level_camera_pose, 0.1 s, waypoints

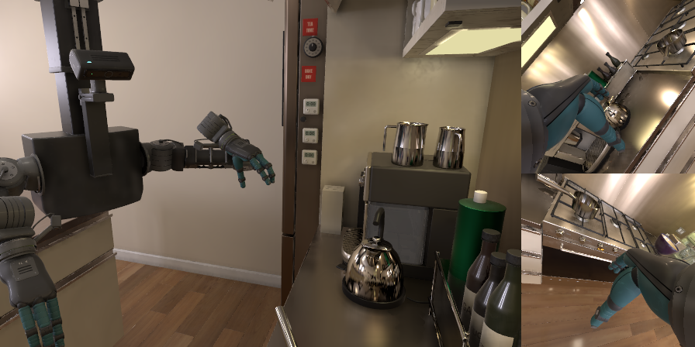R -390 427 548, 0 100 0, 71 0 -71, 96, tips 15 -12 123, 21 106 124, 4 106 125, -13 107 122. L -16 278 1004, 35 94 -4, -72 29 63, 96, tips 15 9 124, 24 -103 125, 6 -103 126, -10 -40 66. Camera 1509, 0 24 97, 100 0 0
R403607387500600500571500429096t500500500i500500500m500500500r500500500 L496569501535594496428529563096t500500500i500500500m500500500r500500500

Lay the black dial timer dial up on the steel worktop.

L510549518565576504434553553096t500501500i500500501r500500501
